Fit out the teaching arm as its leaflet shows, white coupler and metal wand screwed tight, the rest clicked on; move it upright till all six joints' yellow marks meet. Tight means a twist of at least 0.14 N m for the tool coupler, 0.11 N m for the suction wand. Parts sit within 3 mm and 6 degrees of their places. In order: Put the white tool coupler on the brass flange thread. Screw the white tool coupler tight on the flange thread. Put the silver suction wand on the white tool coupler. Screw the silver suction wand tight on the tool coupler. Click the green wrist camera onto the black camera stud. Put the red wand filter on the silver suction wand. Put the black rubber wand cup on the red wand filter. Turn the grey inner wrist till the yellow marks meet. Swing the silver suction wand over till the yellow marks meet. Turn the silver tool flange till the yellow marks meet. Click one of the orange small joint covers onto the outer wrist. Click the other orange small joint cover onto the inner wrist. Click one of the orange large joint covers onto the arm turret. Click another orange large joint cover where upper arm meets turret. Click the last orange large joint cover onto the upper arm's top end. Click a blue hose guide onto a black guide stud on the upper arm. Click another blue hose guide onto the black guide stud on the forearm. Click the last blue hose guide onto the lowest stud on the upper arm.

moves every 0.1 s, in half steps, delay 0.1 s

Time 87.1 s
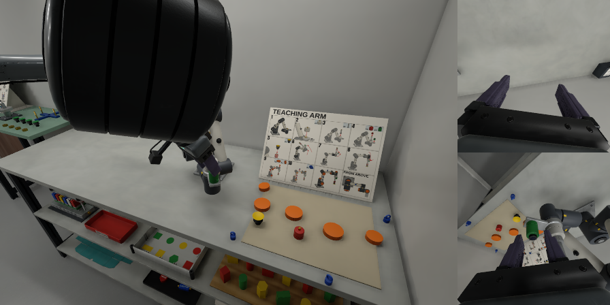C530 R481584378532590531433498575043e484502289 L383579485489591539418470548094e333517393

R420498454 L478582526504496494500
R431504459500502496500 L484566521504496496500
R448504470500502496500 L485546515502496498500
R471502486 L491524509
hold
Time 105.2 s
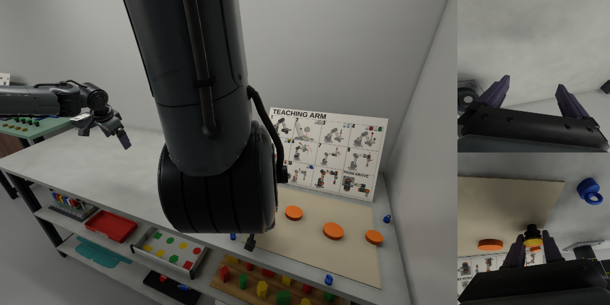C530 R518637386510576564401500515036e498529291 L388594445493591541418472550094e345521349

R491428481500500502500
R487406485502498502500
R482396495
R476396506500496500500
R473396512
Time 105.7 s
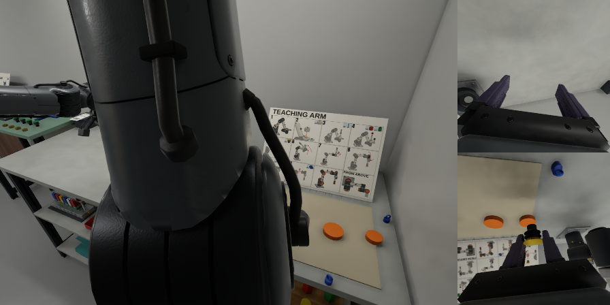C530 R514615383508576564401499514036e496525274 L388594445493591541418472550094e345521349

R473394514502496502500
R473394512502496502500
R475396512500496500500
R473396514500496500500
R473396514502496502500
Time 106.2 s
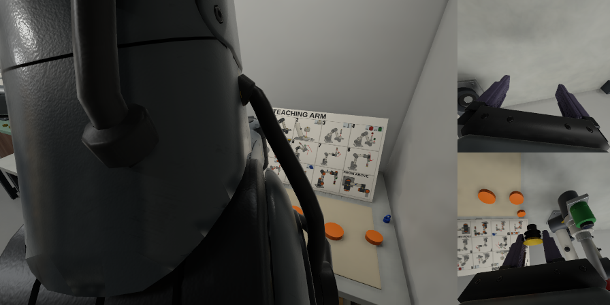C530 R506583387506576564400499510036e495521263 L388594445493591541418472550094e345521349

R473396512502496502500
R473396512500496502500
R463400517500496502500
R454408523500496500500
R436428535500496500500
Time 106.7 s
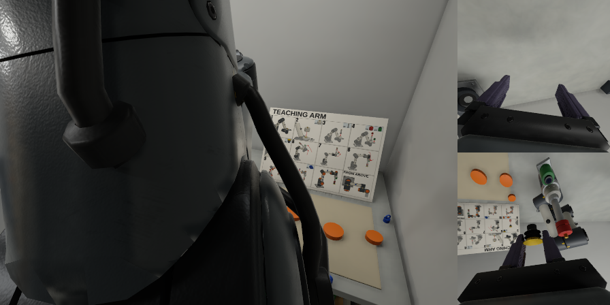C530 R498557390502576565400497507036e495521263 L388594445493591541418472550094e345521349

R425450540
R438480531502498502500
R463506517
R480514507500498500500
R494512502
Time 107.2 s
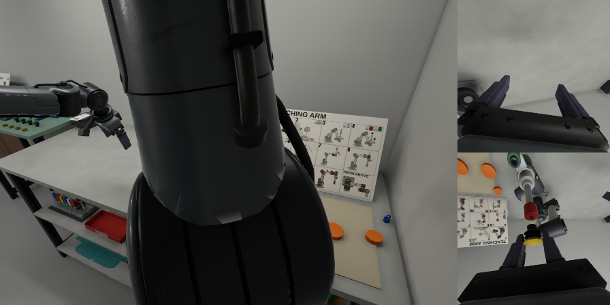C530 R483550398500576565400497504036e500525275 L388594445493591541418472550094e345521349

R500506500
R500504500
hold
hold
hold
R500504500
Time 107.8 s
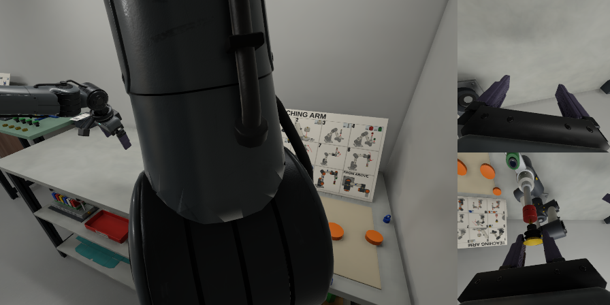C530 R483551398500576565400497504036e499525274 L388594445493591541418472550094e345521349

R500508498
R500510498
R502510500
R500508500
R498508500
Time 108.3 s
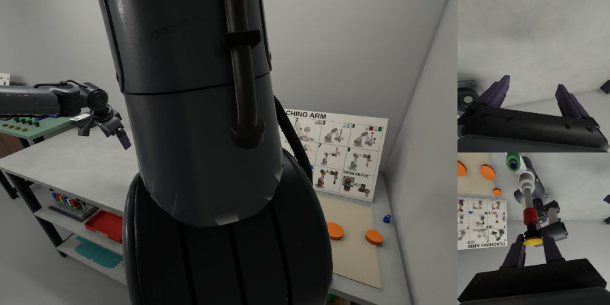C530 R483554398500576565400497504036e499525274 L388594445493591541418472550094e345521349

hold
hold
hold
R500506500
R500510500
R500510500
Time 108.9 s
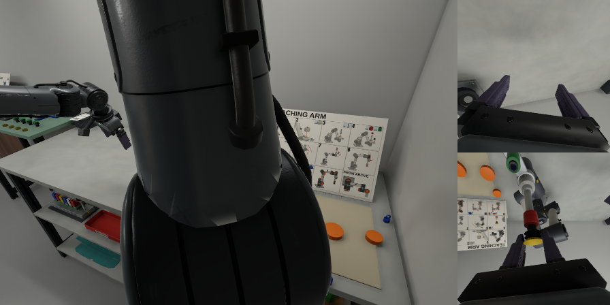C530 R483555398500576565400497504036e499525274 L388594445493591541418472550094e345521349

R498512500
hold
hold
hold
R500506500
R500502500
R500500500
R500498500
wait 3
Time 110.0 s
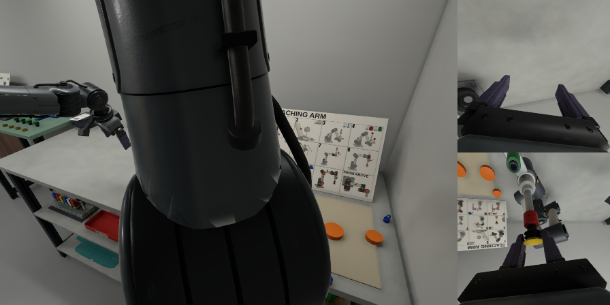C530 R483555398500575566400497504036e499525274 L388594445493591541418472550094e345521349

R500498500500500500515
R500500500
hold
hold
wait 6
R501478490 L508482501
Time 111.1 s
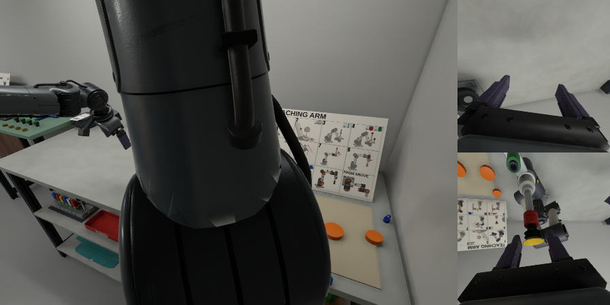C530 R483555398500576566400497504051e499525274 L388594445493591541418472550094e345521349

R507456481 L514466503498500502500
R536456475502502496500 L518460505
R570466473503506492500 L516464505498502502500
R592482473503506490500 L510478501
R603498478503506490500
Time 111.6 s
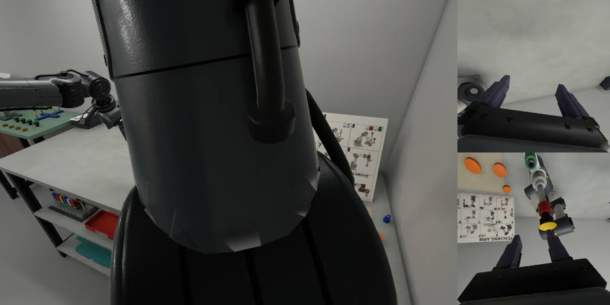C530 R497546391506574567400502507051e501521266 L392586446492592540419471551094e344521352

R605512484503506492500
R602520491503504492500
R584518494502502494500
R562512495502502496500
R532506498
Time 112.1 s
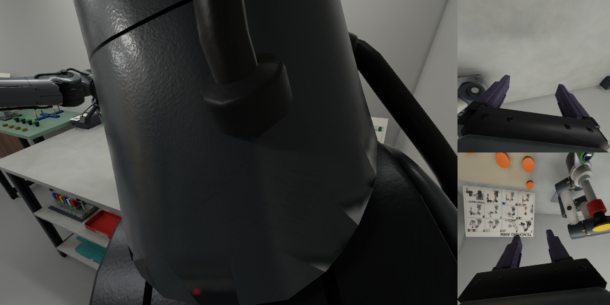C530 R521550388514572568401508511051e506518262 L392586446492592540419471551094e344521352

R510502499
hold
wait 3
R498500500
R498500502
hold
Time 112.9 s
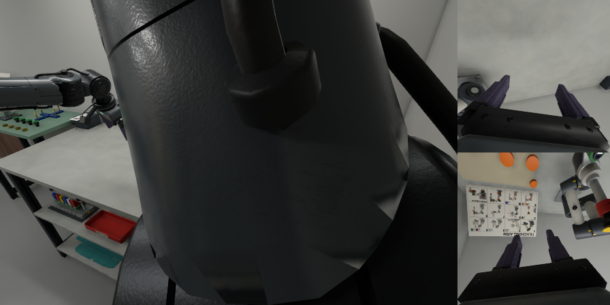C530 R522550388514572568401509511051e506518262 L392586446492591540419471551094e344521352

hold
hold
R500504500 L500504500
R500512500e496512498 L500512500e502512500
R500526498e496526500 L500524500e502526500
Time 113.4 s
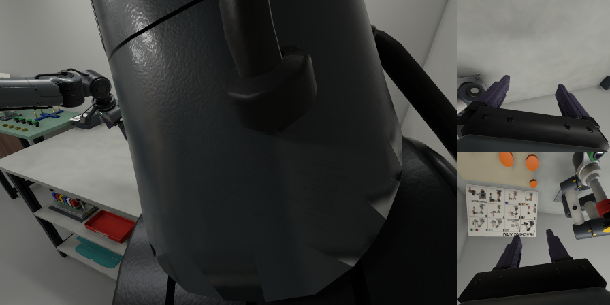C530 R522551388514572568401509511051e506519262 L392587446492591540419471551094e345522352

R500538498e498538500 L500538498e500538500
R500546500e498542498 L500548500e500542500
R498552500e498542498 L500552500e502542502
R498548500e500540498 L500546500e502542502
R500540500e500540500 L500540500e500540500
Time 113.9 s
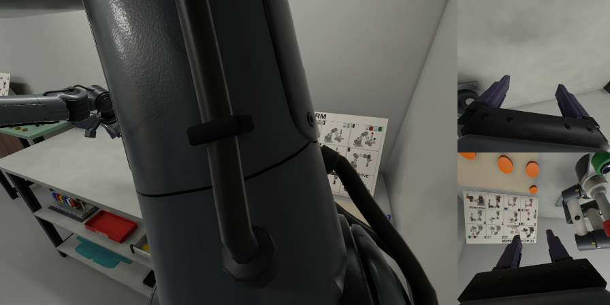C530 R522564388514572568401509511051e505530262 L392599446492592540419471551094e345533352

R502538500e500540500 L500538500e500540500
R500538500e500540500 L500540500e500540500
R500540500e500540500 L500540500e500540500
R500538502e500540500 L500538500e500540500
R500538500e500540502 L500538500e500540500
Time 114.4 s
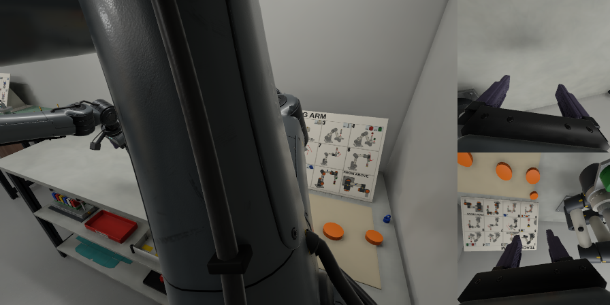C530 R522574388514572568401509511051e505539262 L392609446492592540419471551094e345542352

R500540500e500540500 L500542500e500540500
R500540500e500540500 L500538500e500540500
R500540500e500540500 L502538500e500540500
R500534500e502540502 L500534500e500540500
R500524500e504538502 L500526500e498538498
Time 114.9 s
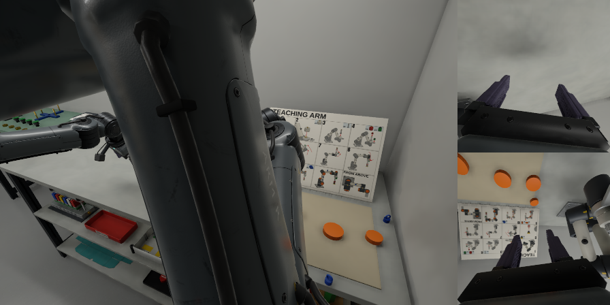C530 R522585388514572568401509511051e505550262 L392620446492592540419471551094e345553352

Re502522502 L500512500e500522498
R500504500 Le500506500
hold
hold
hold
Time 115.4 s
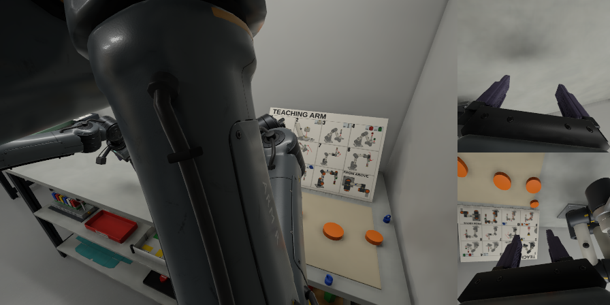C530 R522587388514572568401509511051e506555262 L392622446492592540419471551094e345558352

R500500500 L514498497508510499490
L531496492518522499500
L549494484528534498500
L561490479536542497500
L566488477540546497500
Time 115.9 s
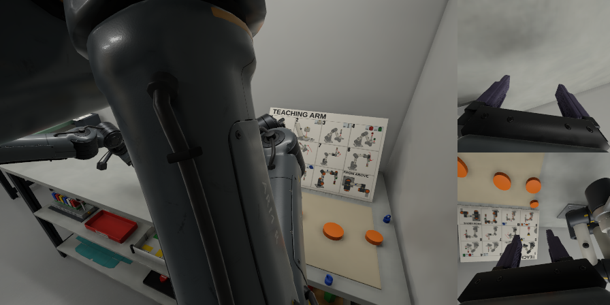C530 R522587388514572568401509511051e506555262 L402621443505582557432461562084e332551358

L568488475540548499500
L570488473540548499500
L570486473542548497500
L570486473540548497500
L570486473540548497500
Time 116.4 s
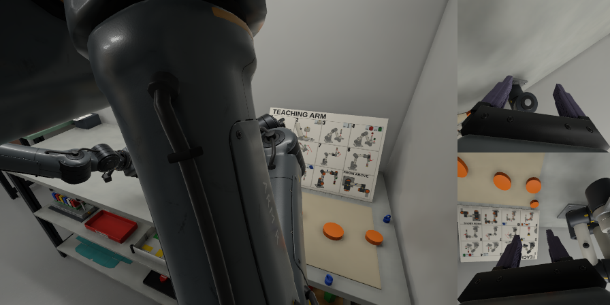C530 R522587388514572568401509511051e506555262 L421617435537555574462436567084e329549361

L570486471540548497500
L570486467540548497500
L570486467540548497500
L570486467540548497500
L570488465540548497500
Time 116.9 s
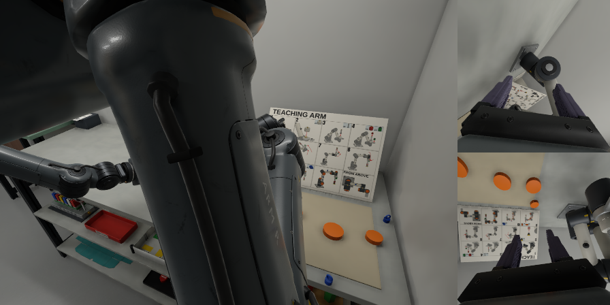C530 R522587388514572568401509511051e506555262 L441613427571526565487414549084e332551368

L567488463540548497500
L567488461540548499500
L567488461538548499500
L565490461538548499500
L559490464536546497500
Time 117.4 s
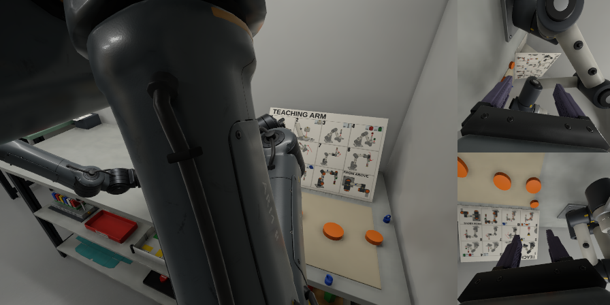C530 R522587388514572568401509511051e506555262 L459610415594506533501401516084e338552381

L548492470530536498500
L535496479522526500500
L521498486512516501500
L510498493506508500500
L504500496502504500500
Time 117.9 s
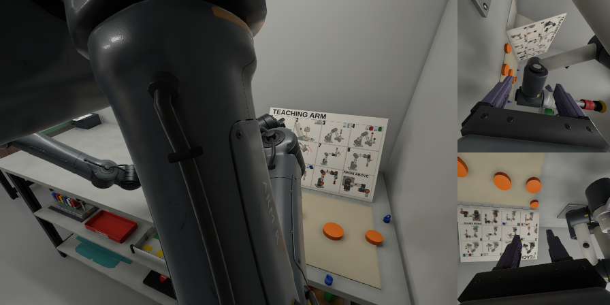C530 R522587388514572568401509511051e506555262 L467609410599501512501400497084e343553389

L502500498
hold
hold
hold
L516500503
L536500505
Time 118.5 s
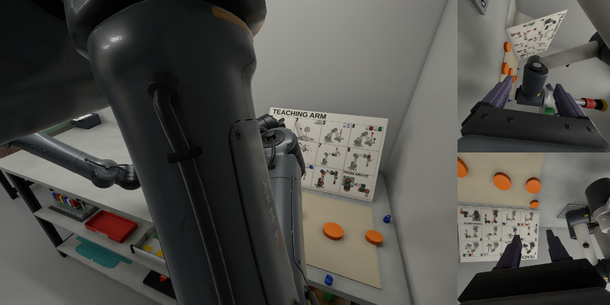C530 R522587388514572568401509511051e506555262 L469609410599501511501400497084e345553390

L553500506
L557500508
L549500506
L534500505
L518500503
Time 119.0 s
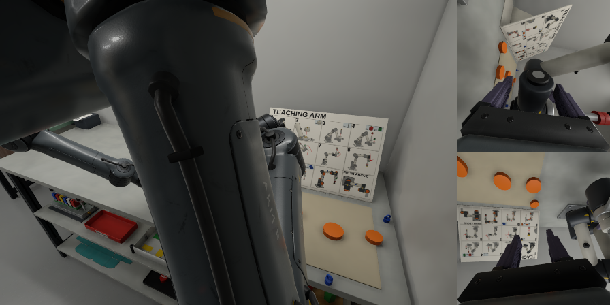C530 R522587388514572568401509511051e506555262 L481609412599500511501400497084e353556391

L510500501
hold
hold
L500500500500500500460
L500500500500500500460
L500500500500500500460
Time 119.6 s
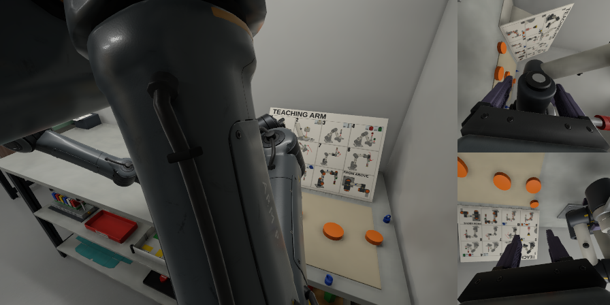C530 R522587388514572568401509511051e506555262 L483609412599501511501400497084e356557391

hold
L500500500500500500460
L500500500500500500460
L500502500500500500490
L500502500500500500490
L500502500500500500490
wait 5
L503478492486500495500
L505454486469500488500
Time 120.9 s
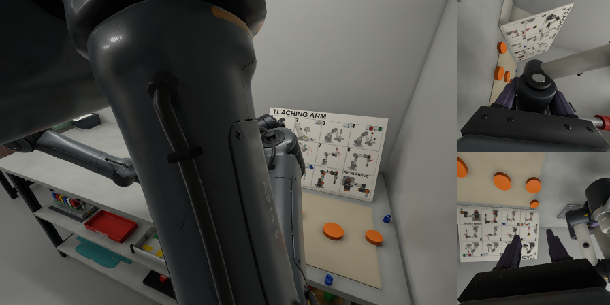C530 R522587388514572568401509511051e506555262 L483609412599501511501400497058e356557391

L508426477454502479500
L507408483450500478500
L503392492450500478500
L502390498454500477500
L498394506456500477500
